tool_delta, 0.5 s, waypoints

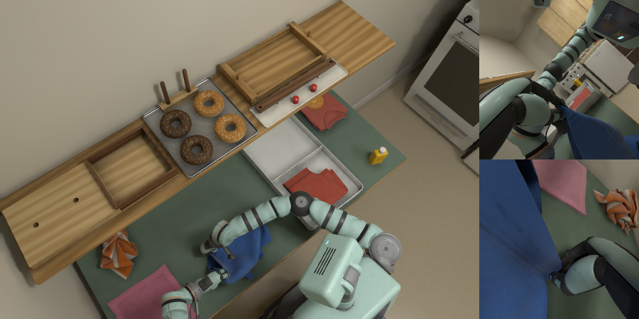R -115 1453 320, 21 98 4, -96 21 -17, 0, tips 14 40 101, 19 48 106, 6 39 101. L -58 1283 202, 45 82 36, -65 57 -50, 0, tips 10 -47 102, 19 -49 106, 4 -30 100. Base. Camera 1473, -1 89 45, 100 1 0

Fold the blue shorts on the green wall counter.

R487468472493499510500t504524485i497475487m499496498 L494485477499495491500t507471480i497525487m500503498 B500500500
